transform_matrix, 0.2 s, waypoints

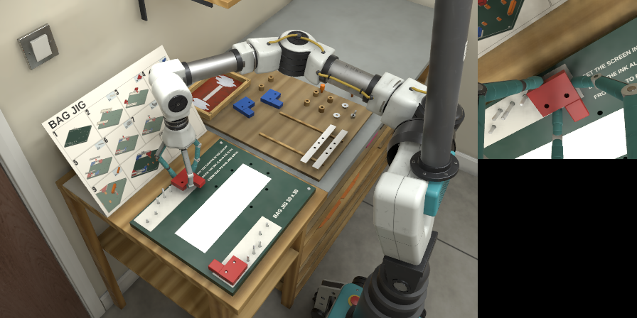R 625 87 42, -1 0 -100, -91 -42 1, 45, tips 0 -29 199, 24 14 199, -26 15 199. Base. Camera 56 705 1004, 36 -57 -73, -85 -53 -1
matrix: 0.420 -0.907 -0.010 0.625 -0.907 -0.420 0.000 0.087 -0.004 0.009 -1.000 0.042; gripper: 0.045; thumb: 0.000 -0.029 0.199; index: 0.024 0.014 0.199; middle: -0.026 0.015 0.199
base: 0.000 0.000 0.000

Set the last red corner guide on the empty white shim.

matrix: 0.420 -0.907 -0.010 0.625 -0.907 -0.420 0.001 0.087 -0.005 0.009 -1.000 0.034; gripper: 0.030; thumb: 0.000 -0.020 0.197; index: 0.013 0.007 0.196; middle: -0.013 0.006 0.195
